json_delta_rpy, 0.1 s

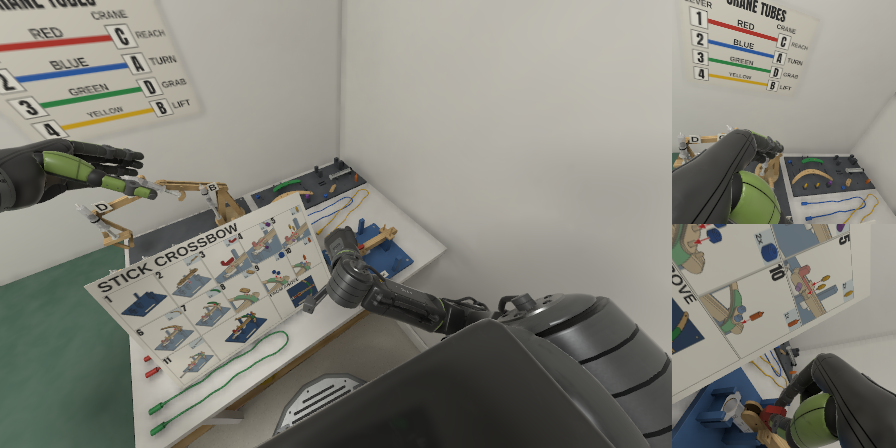R 395 -202 120, 25 -54 -80, 97 16 19, 0, tips 16 36 124, 17 55 126, 6 45 63, -10 43 56, -22 42 51. L 488 132 409, 19 -76 -62, -97 -25 1, 96, tips 15 12 123, 21 -106 124, 4 -106 125, -13 -107 122, -28 -104 102. Base. Head -24 49. Camera 93 -31 624, 60 -27 -75, -41 -91 0

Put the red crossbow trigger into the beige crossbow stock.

{"right": {"position": {"x": 1.2, "y": -0.2, "z": -0.4}, "rotation": {"roll": -0.7, "pitch": 2.1, "yaw": 0.0}}, "left": {"position": {"x": 0.3, "y": -0.2, "z": -0.2}}}
